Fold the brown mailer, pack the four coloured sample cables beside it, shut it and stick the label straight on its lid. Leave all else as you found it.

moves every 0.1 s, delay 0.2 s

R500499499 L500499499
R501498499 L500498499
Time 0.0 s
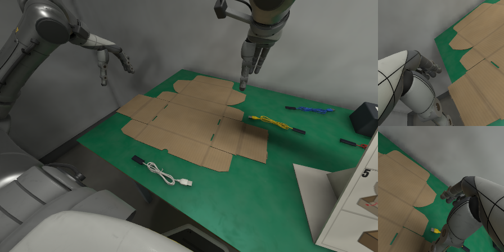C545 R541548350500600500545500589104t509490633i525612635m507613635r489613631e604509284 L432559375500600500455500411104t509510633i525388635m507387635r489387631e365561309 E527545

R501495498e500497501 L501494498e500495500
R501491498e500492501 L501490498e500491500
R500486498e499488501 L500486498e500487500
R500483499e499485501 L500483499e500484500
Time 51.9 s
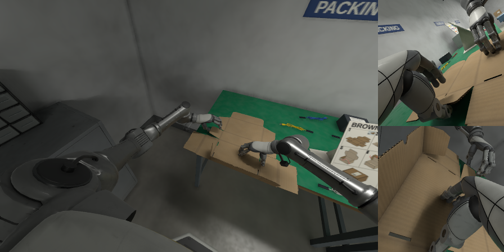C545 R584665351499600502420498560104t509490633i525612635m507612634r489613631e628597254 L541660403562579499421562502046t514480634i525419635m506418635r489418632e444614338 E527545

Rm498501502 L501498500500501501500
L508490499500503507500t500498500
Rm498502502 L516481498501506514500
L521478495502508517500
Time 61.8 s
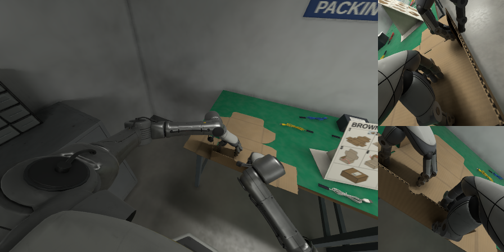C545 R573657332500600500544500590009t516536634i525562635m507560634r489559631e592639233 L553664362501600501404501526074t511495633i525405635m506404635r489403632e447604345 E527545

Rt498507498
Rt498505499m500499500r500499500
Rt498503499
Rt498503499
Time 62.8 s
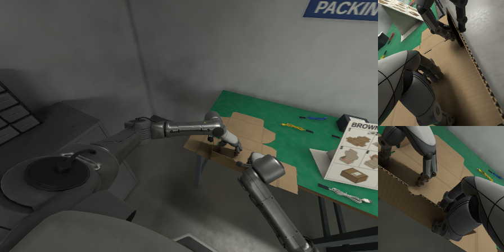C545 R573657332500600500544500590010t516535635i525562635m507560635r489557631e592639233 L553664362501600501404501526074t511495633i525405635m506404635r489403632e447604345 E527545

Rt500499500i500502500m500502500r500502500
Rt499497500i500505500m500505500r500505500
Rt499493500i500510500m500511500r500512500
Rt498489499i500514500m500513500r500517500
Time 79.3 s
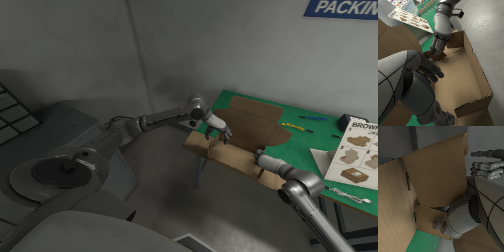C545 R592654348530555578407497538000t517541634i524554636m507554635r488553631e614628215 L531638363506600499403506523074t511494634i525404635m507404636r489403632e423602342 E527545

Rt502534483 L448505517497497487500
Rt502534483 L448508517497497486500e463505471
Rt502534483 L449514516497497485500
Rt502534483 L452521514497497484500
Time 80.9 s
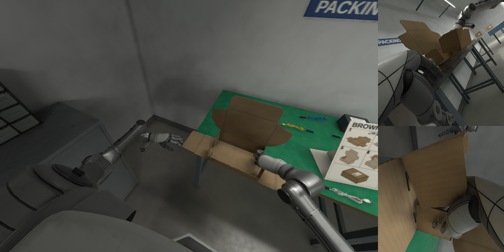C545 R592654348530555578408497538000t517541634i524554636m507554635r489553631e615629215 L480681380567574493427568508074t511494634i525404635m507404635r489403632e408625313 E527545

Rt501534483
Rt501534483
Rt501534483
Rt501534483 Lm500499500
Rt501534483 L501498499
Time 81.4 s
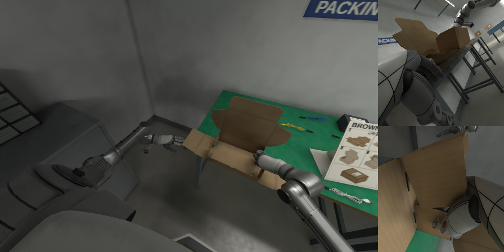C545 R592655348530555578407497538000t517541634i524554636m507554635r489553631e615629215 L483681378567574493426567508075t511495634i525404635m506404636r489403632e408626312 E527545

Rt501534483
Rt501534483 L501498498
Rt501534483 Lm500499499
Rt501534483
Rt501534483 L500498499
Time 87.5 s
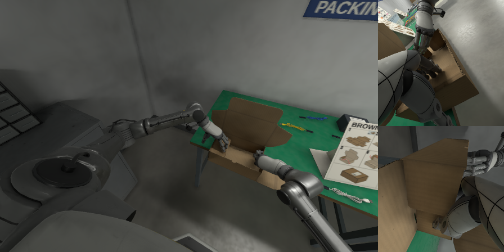C545 R592655348530555578408497538000t517541634i525554636m507554635r489553631e614629215 L532652364507600497410508543104t509510633i525387635m507390636r489386631e428606342 E527545

Rt501534484 Lm500499500
Rt501534484 Lt501496501i500504501r500503500
Rt501534484 L501502501501502501500t501492501i500507501r500506500
Rt501534484 L502504501502504502500t502490501i500508501r500509500
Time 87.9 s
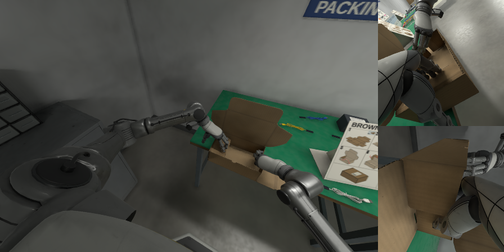C545 R592655348530555578408497538000t517541634i525554636m506554635r489553631e614629215 L532652364507600497410507544104t509510633i525388635m507388635r489386631e429605342 E527545

Rt501534483 L502506500502503504500t502490500i500500501r500510500
Rt501534483 L501508499502500504500t499498501i500503501m500501500r500502500
Rt501534484i494477489 L501509499502500503500t499499501i500504501m500502500r500499500
Rt501534484 L501509499502500503500t499497500i500507501m500504500r500501500
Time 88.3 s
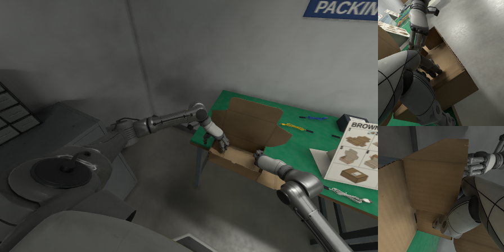C545 R592655348530555578408497538000t517541634i525554636m506554635r489553631e614629215 L532654365503600498412503547092t511498634i525391635m507389636r489397631e431605343 E527545

Rt501534484 L501509499502500504500t500495500m500504500r500501500
Rt501534484 L500508499502500504500t499497500
Rt501534484i494478489 L499508500502500503500t499499500i500503500r500501500
Rt501534484 L498507500502500502500t499499500m500501500r500501500
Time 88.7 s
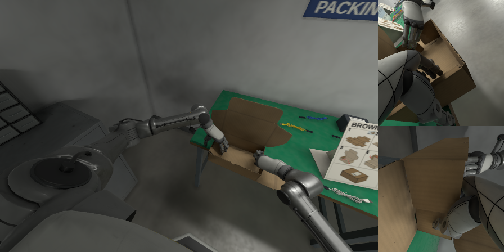C545 R592655348530555578408497538000t517541634i525554636m506554635r489553631e614629215 L532658364498600501412498547085t511495635i525396636m507393636r489397631e433605343 E527545

Rt501534484 Lt499499500
Rt501534484m500495498 L499502500500500501500t499499499i500502500m500501500r500501500
Rt501534484 Lt499499499i500503500
Rt500534484 L500500500t499499499m500501500
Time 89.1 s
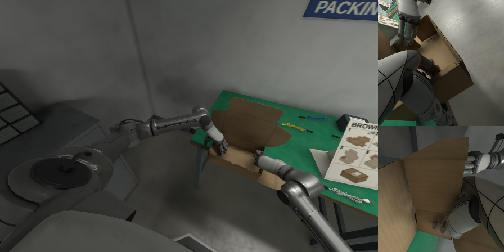C545 R592655348530555578408497538000t517540634i525554636m506554635r489553631e614629215 L532660364496600503412495547083t511494635i525397636m507394636r489397631e434606343 E527545

Rt500534484m499495497 Lt499497500i500504500m500503500r500501500
Rt501534484 Lt500497500i500505500m500504500
Rt501534484 Lt500497500r500501500
Rt501534484 Lt500497500i500505501m500503500r500501500
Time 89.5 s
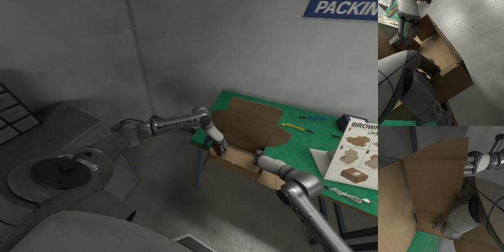C545 R592655348530555578408497538000t517540634i525554636m506554635r489553631e614629215 L532660364495600502412495547079t511492635i525399636m506396636r489399631e434606343 E527545

Rt500534484 Lt500502500i500499500m500501500r500501500
Rt500534484 Lt502487500m500513500r500515500
Rt500534484 Lt504477500m501511501r499513501
Rt500534484 Lt505470497i500504500m500499500r499509500
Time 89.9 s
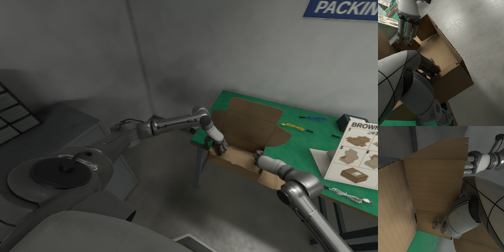C545 R592655348530555578408497538000t517540634i525554636m506554635r489553631e614629215 L532660364495600502412495547075t512491635i525400636m506399636r489400631e434606343 E527545

Rt500534484 Lt505471495i500515501m500507499r500509500
Rt500534484 Lt505473493i503511501m500511500r500511500
Rt500534484 Lt505475491i503515499m501511500
Rt500534484 Lt505474490i502515499m500514497
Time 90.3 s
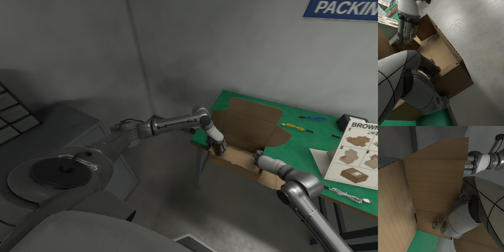C545 R592655348530555578408497538000t517540634i525554636m506554635r489553631e614629215 L532660365495600503412495547035t517460633i525409636m507408636r488412632e434606343 E527545

Rt500534484m500496498 Lt505474489i499515498m499514496
Rt500534483 Lt505475488i498514497m499514496
Rt500534483 Lt505475488i498514497m499514495r500503500
Rt500535483i493477488r499499500 Lt505475487i498514496m499513495
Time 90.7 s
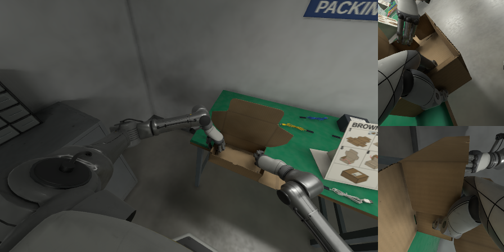C545 R592655348531555578408497538000t517540634i526554636m506553635r489553631e614629214 L531661365495600502412494547012t519449631i528421636m507421634r488420632e434606343 E527545

Rt500535483 Lt505475486i498514496m499513494
Rt500535483 Lt503485492i498510498m500510497r501501499
Rt500535483r500497499 Lt503485490i499506501m501507502r500508501
Rt500535483 Lt504482487m501507501r499514496
Rt500535484 Lt505478485i499506500r499514496
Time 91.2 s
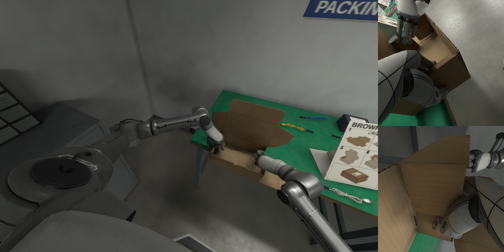C545 R592655348531555578408497539000t517540634i525554636m506553634r488552631e614629214 L531661364495600502412494547004t519447631i527426635m506427633r489423632e434606343 E527545

Rt500535484 Lt507471480m500507499r500514495
Rt500535484 Lt507471480i499506500r500513495
Rt500535484 Lm500507500
Rt500535484m500497499
Rt500535483
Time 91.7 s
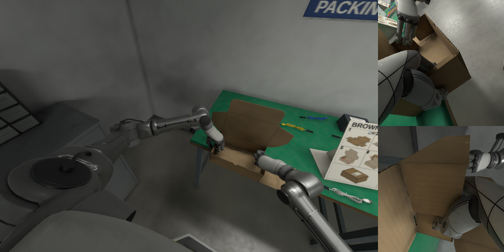C545 R592655348531555578408497539000t517540634i525554636m506553634r488552631e613629214 L531661364495600502412495548004t519448630i527427637m507428636r487430631e434606343 E527545

Rt500535484
Rt500535483
Rt500535484
Rt500535484
Rt500535484 Lt506475484i499503499m500504498r501509497
Rt500535483 Lt503485494i498509499m499512497r502513495
Rt500535483 Lt503485493
Rt500535483 Lm499511497
Rt500535483 Lt504481491i499506499m500508497r501510496
Rt500535483 Lt504481491
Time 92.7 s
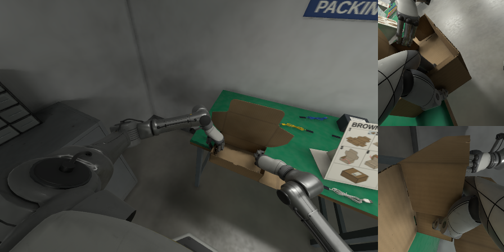C545 R592655348531554578408497539000t517540634i525554636m506553635r488552631e613629214 L532661364495600502412495548005t519451631i526430637m507431637r488432631e434606343 E527545

Rt500535483i493476487 Lt504482492r501510496
Rt500535483
Rt500535483
Rt500535483
Rt500535483
Rt500535483
Rt500535483
Rt499535483
Rt499535483
Rt499535483
Rt499535483 L499499500
Rt499534483
Rt499534483
Rt499534483
Rt499534484
Rt499534484 Lt503484492i498506498m499508498r500508500
Rt499534484 Lt505478488i498514496m499514494r500513495
Rt499534484 Lr500513494
Rt499534484 Lm499513494
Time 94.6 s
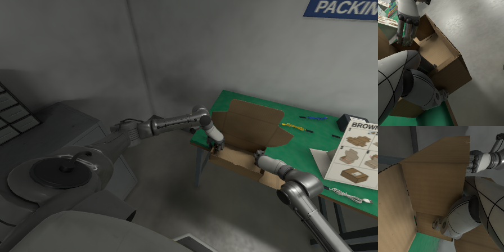C545 R592655348531555578408497538000t517540634i525554636m506553635r488552631e613629214 L532660364495600502412495548005t518452632i526430637m507431637r488433632e434606343 E527545

Rt499534484 Li498511497m499511495
Rt499534484
Rt499534484 Lt505476488
Rt499534484
Rt499534484
Rt499534484
Rt499534484
Rt499534484
Rt499534484
Rt498534484 L499500499501499500500
Rt498534484 L501502499502499502500
Rt498534484r501497499 L502504498503499504500
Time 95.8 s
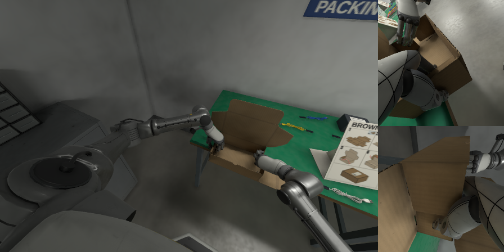C545 R592655348531555578408497538000t517540634i525554636m506553635r488552631e613629214 L532660364495600502412495548004t518453632i526432637m506433636r488434630e434606343 E527545

Rt498534484 L504506497503499505500
Rt498534484 L504508497503499505500
Rt498534484i493475487 L503508498
Rt498534484r500498499
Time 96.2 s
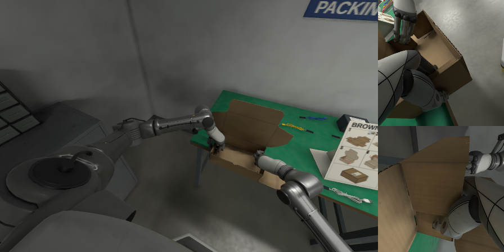C545 R592655348531554578408497538000t517540634i525554636m506553635r489552632e614629215 L533661364490599506412488547004t518454632i526434637m506434635r488436629e436605344 E527545

R499502500t498534484
Rt498534484
Rt498534484 Lt504481492i499506499m500506498r500506498
Rt498534484 L501505499499500499500t501494498i500502499m500502499r500502499
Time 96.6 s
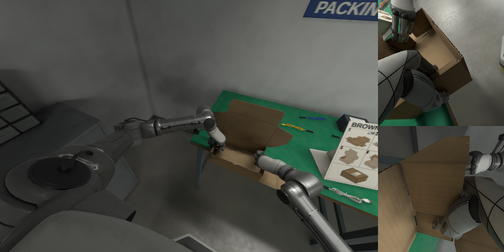C545 R592655348531554578408497538000t517540634i525554636m506553635r489552632e614629215 L533661364488599507413486547004t518455633i526435636m506435635r488437629e438605344 E527545

Rt498534484 L501503499499500498500t500500499i500499500m500499500r500499500
Rt498534484 L500501499499500498500t500499500
Rt498534484 L500498499499500497500t500499499i500498500m500498500r500498501
Rt498534484 L499496499498500497500i500498500m500498500r500498500
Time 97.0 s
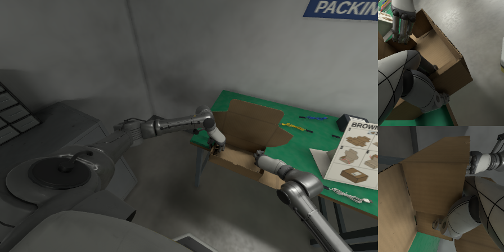C545 R592655348531555578408497538000t517540634i525553636m506553635r489552632e614629215 L533662364490599506412488547008t517459633i526435636m506435635r488437628e437605344 E527545

Rt498534484 L499492500499500497500t500501499i500496500m500496500r500496500
Rt498534484 L500480501t499507500i500493500m500493501r500491501
Rt498534484 L501468502t498514500i499492499m500490500r500487502
Rt498534484 L502463502t498512501m500493500
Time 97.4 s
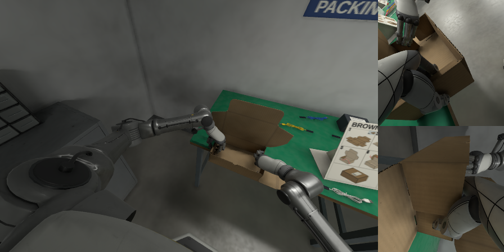C545 R592655348531555578408497538000t517540634i525553636m506553635r489552632e614629214 L533659364494600504412493547013t517460633i526431636m506432635r488433629e435605343 E527545

Rt498534484 L500465503500500501500i499498500m500498500
Rt498534484r500497499 L496470507502500505500r501500501
Rt498534484 L493477510504499508500
Rt498534484 L493491509504499509500r500502500
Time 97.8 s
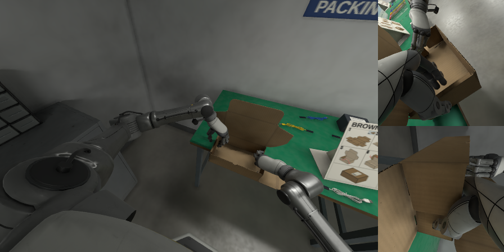C545 R592655348531555578408497538000t517540634i525553636m506553635r489552632e613629214 L533644365493600505412491547033t515473634i525425636m506424635r488422631e435599347 E527545

Rt498534484 L494504506503500507500r500502500
Rt498534484 L496510502
Rt498534484 L498510500
Rt498534484 L498513500
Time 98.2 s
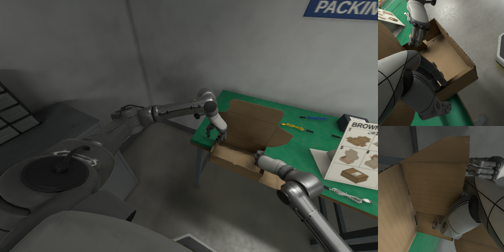C545 R592655348531555578408497538000t517540634i525553636m506553635r489552632e613629214 L530642369482598510414480546032t515474634i524427636m506425635r489424631e437594350 E527545

Rt498534484 L497516501500500501500i501496500
Rt498534484r500496498 Li501493501
Rt498534484 L495514502i501490502m500496503
Rt498534484 Li501489503m500495504
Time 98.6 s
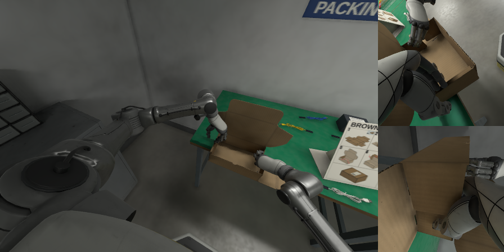C545 R592656348531554578408497538000t517540634i525553636m506553635r489552632e614629216 L531643370484598510413481546027t515474634i524432633m507429632r489424631e437595351 E527545

Rt498534484 Li502487503m500494505
Rt498534484 L495511502t500503500i502483503m500490505r500497500
Rt498534484 L495501501t499506500i502477502m500485505r500494500
Rt498534484 L498491500499499501500t499509500i501472502m499480505r500491500
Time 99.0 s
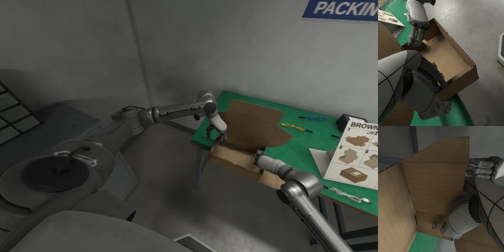C545 R592655348531554578408497538000t517540634i525553635m506553635r489552632e614629216 L531643370484598510413481546028t515474634i524431633m507428632r489424631e437595351 E527545

Rt498534484 L508486494497498496500t498510500i501470500m499478503r500490500
Rt498534484r500497499 L520486487495496491500t498511500i500481499m500480500r500489500
Rt498534484 L531493484496492490500t498511500i499498499m500493498r500489500
Rt498534484 L538502484497488491500t499509500i499505500m501500498r500492500
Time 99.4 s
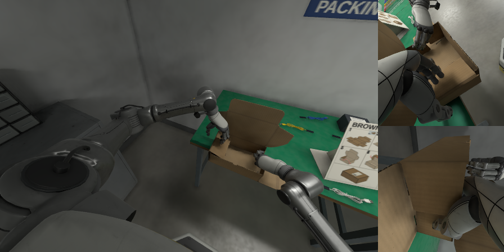C545 R592655347531555578408497538000t517540634i525553636m506553635r489552632e614629214 L533639368487599507412486545065t513484634i526400635m506405638r489413631e437594350 E527545

R499500501497499501500t498534484 L539515486497487493500m500503499r500495500
R500499502496499502500t498534484r500496498 L534527489498488495500i500503501
R499500502497499502500t498534484 L520539493500492497500m500501500
Rt498534484 L505551497
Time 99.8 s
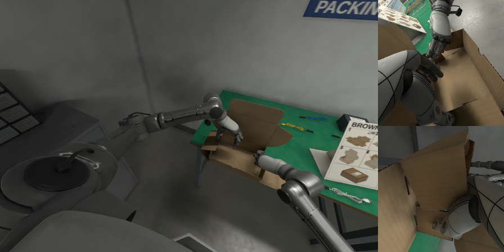C545 R592655348530557577408497538000t517540634i525553636m506553635r489552632e614629215 L549642362498600500405498530077t511496634i525402635m506402635r489403632e443601347 E527545

Rt498534484 L496561501t500501501
R499502503499500500500t498534484 L500502504499500498500t499503501i500502500m500502500r500502500
Rt498534484 Lt499504501
Rt498534484 L500503501m500502500
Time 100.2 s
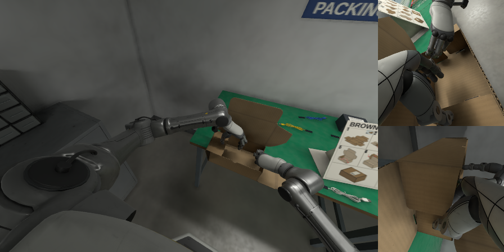C545 R592655349529558576407497538000t517540634i525553635m506553635r489552632e615628218 L553646362496600503403495525069t512489633i525404636m506403635r489403632e448605346 E527545

Rt498534484 Lt500502500
Rt498534484 Lt500502500
Rt498534484 Lt500502500
R499503501501500499500t498534484 L496504500499501498500t500497500i500503500m500504500r500503500
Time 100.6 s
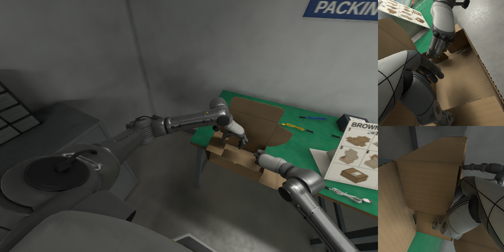C545 R592655348529558576408497538000t517540634i525553635m506553635r489552632e615628217 L554645361497600502403496525072t511493634i525405636m506405635r489405632e449604346 E527545

R498504500t497534484 L494504501499503498500t501493500i500507500m500507500r500507500
R498506499502499499500t497534484 L492503502499504497500t502490500i500509500m500510500r500510500
R498506499503499499500t497534484 L492503503498503497500t502489500i500510500m500510500r500511500
R499506500t497534484 L493503503498503497500t502489501i500510500m500511500r500511500
Rt497534484i493475486 L494503503498504497500t502490501i500511500m500511500r500510500
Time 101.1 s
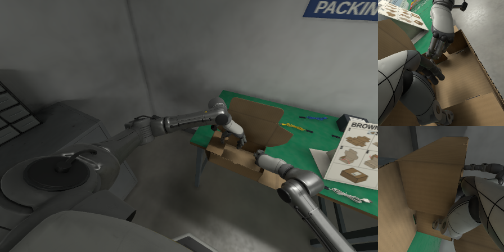C545 R592655348530556577408497538000t517540634i525553635m506553635r489552632e614628216 L553645361498600502404498528060t512489634i525412636m506412636r489411632e448604346 E527545

Rt497534484 L495503503499504497500t502490500i500506500m500505500r500505500
Rt497534485m500498499 L495504503499504498500t502490500i500506500m500505500r500505500
Rt497534485 L495504503499504498500t500495499i500504499m500502499
Rt497534485 L495504503499503499500t501485496i499511497m500507498
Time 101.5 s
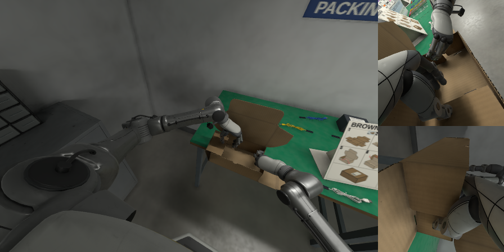C545 R592655348531554578408497538000t517540634i525553635m506553635r489552632e614629215 L551644362501600500406501533038t514479635i525424636m506425636r489424632e446603346 E527545

R500504501t497534484 L495504504500503499500t502474492i499516495m500509497
Rt497534484 L496503503500503499500t502476493
Rt497534484 L495500503500502500500t500488497i499505499m500503500
Rt497534484 L495499503500502500500t496519506i501487504m500493502
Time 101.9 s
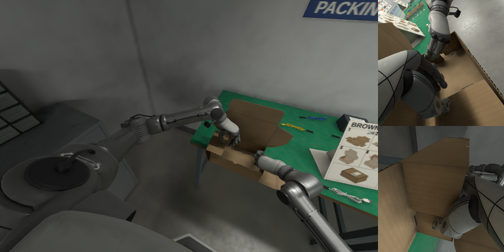C545 R592655348530554578408497538000t517540634i525553635m507553635r489552632e614629215 L549645363502600499407502537013t517463631i524436633m506432634r489427632e444603346 E527545

Rt497534484 L495499502500502500500t496519506
Rt497534484 L495500502501503501500t497515504
Rt497534484 L496500503t499505501
Rt497534484 L496500503500502501500
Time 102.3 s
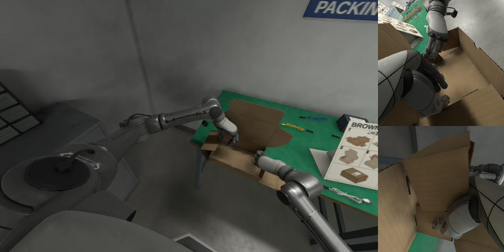C545 R592655348530554578408497538000t517540634i525553635m507553635r489552632e614629214 L547645364502600499408502540020t516467633i524431635m506429634r489427632e443602347 E527545

Rt497534484 L495499502500502501500
Rt497534484 L495499502
Rt497534484 L496500503501501501500t500499500m500500501
Rt497534484 L496500503501501502500
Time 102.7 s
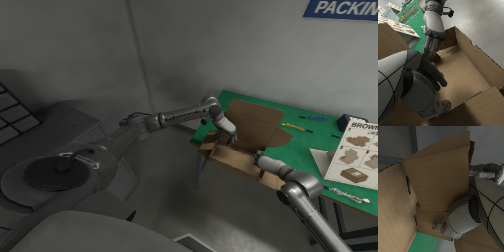C545 R592655348530554578408497538000t517540634i525553635m507553635r489552632e614629214 L545645365500600500410500543027t515471634i525428635m506428635r489427632e443601347 E527545

Rt497534484 L496500502501501502500
Rt497534484 L495500502501501502500
Rt497534484 L495500503501502502500
Rt497534484 L496500503t500501500
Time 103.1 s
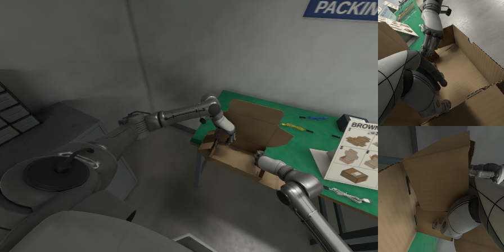C545 R592655348530554578408497538000t517540634i525553635m507553635r489552632e614629214 L544645367498600501410498544026t515470634i525428635m506428636r489427632e443600348 E527545

Rt497534484 L495499503501501502500
Rt497534484 L493499504502500503500
Rt497534485 L492499504502500504500
Rt497534485 L491499504501500504500
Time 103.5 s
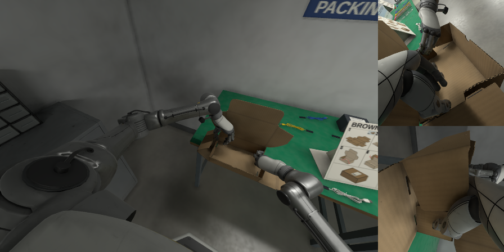C545 R592655348530554578408497538000t517540634i525553635m507553635r489552632e614629214 L541645368496600503411495546027t515471634i525428635m506428636r489427632e442599348 E527545

Rt497534484 L493499504501500502500
Rt497534484
Rt497534484
Rt497534484r500496498
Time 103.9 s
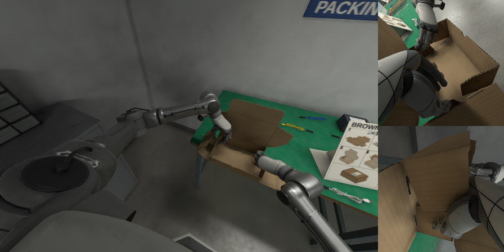C545 R592655348530554578408497538000t517540634i525553635m507553635r489552632e614629214 L538645370491599505412490546027t515471634i525428635m506428636r489427632e441597349 E527545

Rt497534484
Rt497534484
Rt497534484
Rt497534484 L500501500
Rt497534484
Rt497534484
Rt497534484
Rt497534484
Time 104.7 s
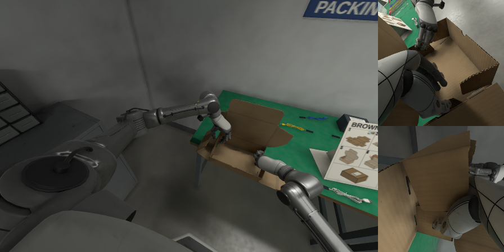C545 R592655348530554578408497538000t517540634i525553635m507553635r489552632e614629214 L538645370491599505412489546027t515471634i525428635m506428636r489427632e442597349 E527545

Rt496534484 Lt500503500i500498500m500498499r500498500
Rt496534484 L499500501500500501500t499507500i500494500m500495500r500495500
Rt496534484 L497499501t498511500i500491500m500491500r500492500
Rt496534484 L497499501501500501500t498514499i500490500m500490500r500490500
Rt496534484 L496499502t497516499i500489500m500489500r500489500
Rt496534484r500495498 L496500502499500499500t498513499
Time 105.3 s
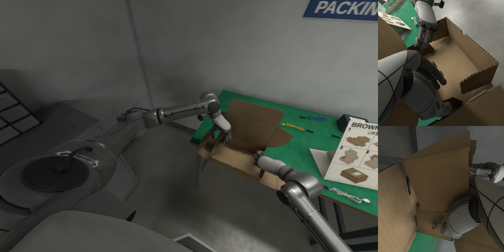C545 R592655348530554578408497538000t517540634i525553635m507553635r489552632e614629214 L538645370490599505412489546039t514477634i525422635m506422635r489422632e442597349 E527545

Rt496534484 L495500502498500497500t499507500
Rt496534484 L494501502497500495500t500499500
Rt496534484 L494501502497500493500
Rt496534484 L494502503495500490500t501496500
